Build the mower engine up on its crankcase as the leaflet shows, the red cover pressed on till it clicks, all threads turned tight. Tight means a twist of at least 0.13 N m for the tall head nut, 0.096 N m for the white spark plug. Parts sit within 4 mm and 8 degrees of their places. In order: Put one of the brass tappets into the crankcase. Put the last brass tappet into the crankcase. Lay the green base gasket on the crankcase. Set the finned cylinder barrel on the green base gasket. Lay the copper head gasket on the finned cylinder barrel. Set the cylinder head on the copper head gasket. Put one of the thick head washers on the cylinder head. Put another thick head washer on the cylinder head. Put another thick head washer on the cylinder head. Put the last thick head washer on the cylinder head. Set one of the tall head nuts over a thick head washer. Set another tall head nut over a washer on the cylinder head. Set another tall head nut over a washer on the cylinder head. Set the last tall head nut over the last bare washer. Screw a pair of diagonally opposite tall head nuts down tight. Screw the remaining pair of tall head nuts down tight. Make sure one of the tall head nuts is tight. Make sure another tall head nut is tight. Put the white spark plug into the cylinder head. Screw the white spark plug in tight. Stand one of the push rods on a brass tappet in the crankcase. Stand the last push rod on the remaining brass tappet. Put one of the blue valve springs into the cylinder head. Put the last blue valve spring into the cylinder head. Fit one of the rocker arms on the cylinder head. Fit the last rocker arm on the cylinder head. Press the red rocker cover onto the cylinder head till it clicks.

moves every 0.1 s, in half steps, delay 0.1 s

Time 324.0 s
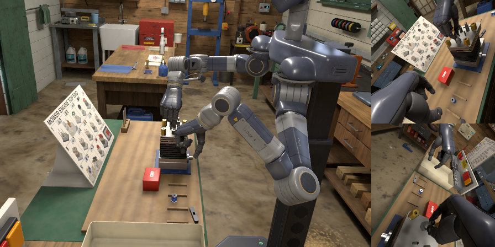C524 R498628535500600501467501405000t513537623i516557625m507544568r490540560l479540555e524589634 L511625475500600500583500445019t514476624i515428625m506456574r490460566l479461560e583623430

R502498501499586502500
R504498502500586500500m500500497r500501497l500501498
R502498501500592500500
R502498501502598501500
R502498501502604501500m500501498r500501499l500501499
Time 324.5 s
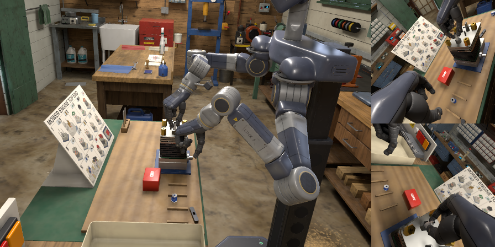C524 R498628535501600500404501472000t514537623i516557625m507544564r490541557l478541552e519584624 L511625475500600500583500445019t514476624i515428625m506456574r490460566l479461560e583623430

R502500501502610501500e466490386
R502498501502594501500t503508498i501493498e476464403
R502498501502550501500t500501500i500499500m500499501r500499500l500499501e487458446
R502498501502516501500t501499500i500502500
R503498503t501498500i500503500
